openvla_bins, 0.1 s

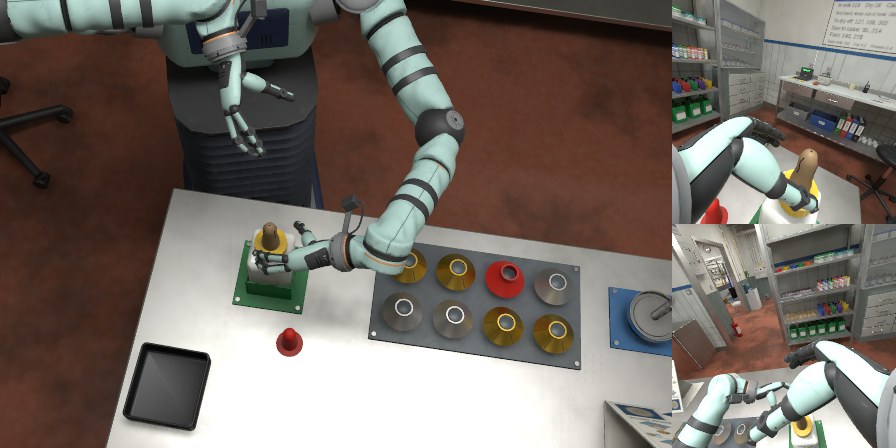R -92 -150 1085, 73 53 44, -44 85 -29, 81, tips 13 -10 103, 18 89 104, 3 90 105. L -98 29 1259, -57 -32 75, 75 -58 32, 76, tips 13 5 105, 18 -84 106, 3 -84 105. Camera 2186, 5 -43 -90

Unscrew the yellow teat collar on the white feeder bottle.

128 128 128 128 128 128 255 128 128 128 128 128 128 128 128 128 125 129 140 127 133 138 224 127 138 126 128 121 126 128 125 128
